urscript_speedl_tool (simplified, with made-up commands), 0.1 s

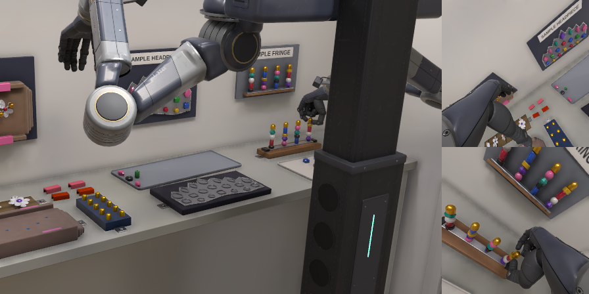R 320 533 1918, -2 100 3, -61 -4 79, 11, tips 17 29 106, 17 66 108, 6 44 74, -10 40 66, -21 39 59. L -284 285 1377, 0 100 0, 57 0 -82, 96, tips 15 12 123, 21 -106 124, 4 -106 125, -13 -107 122, -28 -104 102. Base. Camera 1434, 2 31 95, 100 -6 0

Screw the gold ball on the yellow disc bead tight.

right: speedl(in_tool([-0.008, 0.007, -0.003, 0.00, -0.02, -1.37]), a=5)
right: rq_move(241)
right: set_thumb([0.000, 0.000, 0.000])
right: set_index([0.000, 0.000, 0.000])
right: set_middle([0.000, 0.000, 0.000])
right: set_ring([0.000, 0.000, 0.000])
right: set_little([0.000, 0.000, 0.000])
left: speedl(in_tool([0.000, 0.000, 0.000, 0.00, 0.00, 0.00]), a=5)
left: rq_move(0)
left: set_thumb([0.000, 0.000, 0.000])
left: set_index([0.000, 0.000, 0.000])
left: set_middle([0.000, 0.000, 0.000])
left: set_ring([0.000, 0.000, 0.000])
left: set_little([0.000, 0.000, 0.000])
set_base([0.000, 0.000, 0.00])
